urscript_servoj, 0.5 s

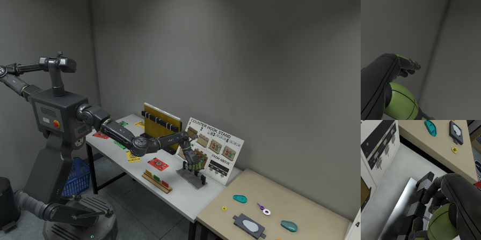R joints -2 68 6 66 32 -85 93, 287 -754 822, 1 0 -100, -40 -91 0, 15, tips 17 26 106, 17 68 107, 6 44 74, -10 40 66, -21 39 60. L joints 13 107 24 140 53 -77 132, 426 329 1273, 83 -22 -51, -43 -83 -35, 96, tips 15 12 123, 21 -106 124, 4 -106 125, -13 -107 122, -28 -104 102. Torso joints 408. Base. Camera -870 -1171 1829, 80 36 -47, 44 -90 5
servoj([-0.0356, 1.1951, 0.1052, 1.1595, 0.5505, -1.4878, 1.6268]) # right
rq_move(215) # right
set_thumb([0.017, 0.026, 0.106]) # right
set_index([0.017, 0.068, 0.107]) # right
set_middle([0.006, 0.044, 0.074]) # right
set_ring([-0.010, 0.040, 0.066]) # right
set_little([-0.021, 0.039, 0.060]) # right
servoj([0.2239, 1.8664, 0.4105, 2.4470, 0.9251, -1.3371, 2.3011]) # left
rq_move(0) # left
set_thumb([0.015, 0.012, 0.123]) # left
set_index([0.021, -0.106, 0.124]) # left
set_middle([0.004, -0.106, 0.125]) # left
set_ring([-0.013, -0.107, 0.122]) # left
set_little([-0.028, -0.104, 0.102]) # left
set_torso([0.408])
set_base([0.000, 0.000, 0.0000])

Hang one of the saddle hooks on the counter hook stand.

rq_move(234) # right
set_thumb([0.017, 0.029, 0.106]) # right
set_index([0.018, 0.061, 0.108]) # right
